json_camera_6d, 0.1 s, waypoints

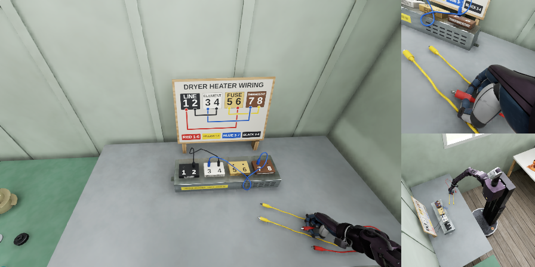R 400 355 668, -41 67 62, -1 -68 73, 2, tips 15 27 90, 15 47 92, 6 37 54, -8 34 49, -18 34 44. Base. Head -3 42. Camera 1538, 0 -74 -67
{"arm": {"position": [0.400, 0.355, 0.668], "rotation": [-0.914, -0.290, -0.285, -0.011, -0.682, 0.731], "gripper": 0.002, "thumb": [0.015, 0.027, 0.090], "index": [0.015, 0.047, 0.092], "middle": [0.006, 0.037, 0.054], "ring": [-0.008, 0.034, 0.049], "little": [-0.018, 0.034, 0.044]}, "base": [0.000, 0.000, 0.000], "head": [-0.055, 0.735]}

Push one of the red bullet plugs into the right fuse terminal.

{"arm": {"position": [0.375, 0.318, 0.670], "rotation": [-0.950, -0.098, -0.297, -0.127, -0.747, 0.653], "gripper": 0.000, "thumb": [0.015, 0.033, 0.088], "index": [0.016, 0.040, 0.088], "middle": [0.006, 0.038, 0.052], "ring": [-0.008, 0.034, 0.049], "little": [-0.018, 0.034, 0.043]}, "base": [0.000, 0.000, 0.000], "head": [-0.055, 0.735]}
